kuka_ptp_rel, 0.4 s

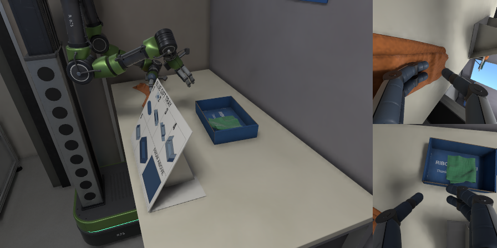R joints 15 -12 123 44 -99 66, 462 -224 201, 50 0 -87, 16 -98 9, 42, tips 0 -30 145, 12 29 147, -12 29 146. L joints 1 -2 67 80 -107 63, 330 23 36, -23 -71 -67, -21 -63 75, 24, tips 0 21 146, 12 -20 147, -12 -20 147. Torso joints 747. Base. Camera 156 -1223 625, 24 81 -53, 95 -30 -4

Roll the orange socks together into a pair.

R: GRIP(42.9)
L: PTP_REL {A1 -6.02, A2 -3.78, A3 12.06, A4 -6.66, A5 4.47, A6 6.16}
L: GRIP(25.3)
